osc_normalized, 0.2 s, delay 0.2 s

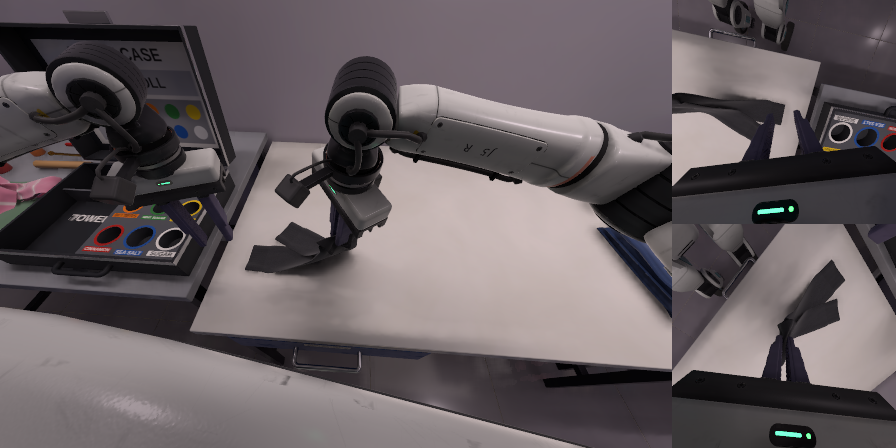R 387 61 1011, 12 10 -99, 73 67 15, 8. L 336 293 1012, 0 0 -100, -46 89 0, 36. Base. Head 12 52. Camera 144 16 1362, 60 13 -79, 21 -98 0

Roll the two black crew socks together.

[0.079, 0.005, 0.148, 0.061, -0.062, -0.012, 0.87, 0.000, 0.000, 0.000, 0.000, 0.000, 0.000, 0.43, 0.000, 0.000, 0.000, 0.000, 0.000]
